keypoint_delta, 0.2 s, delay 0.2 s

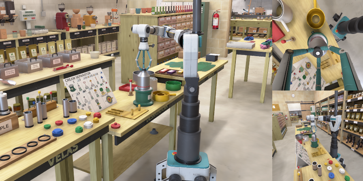R 56 498 2193, 0 100 0, -2 0 -100, 31, tips 0 -21 198, 22 6 198, -17 15 198. Base. Camera 773, 0 29 96, 100 0 0

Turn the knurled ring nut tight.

R502499499504500484495500514t500518495i466501490m517474490 B500500500
